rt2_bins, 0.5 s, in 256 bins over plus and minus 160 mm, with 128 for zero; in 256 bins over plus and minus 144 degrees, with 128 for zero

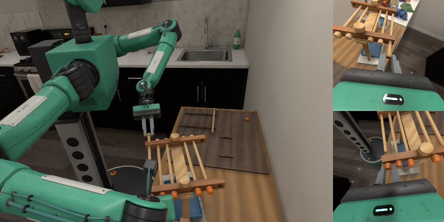R 356 -620 1033, -5 70 -71, 100 8 0, 17. L 331 -317 1031, 7 -85 -53, -100 -8 0, 17. Base. Camera 427 -956 1504, -3 86 -51, 100 -2 -8

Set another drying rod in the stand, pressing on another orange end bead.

0 128 129 127 128 128 128 255 130 118 130 129 128 128 255 128 128 128
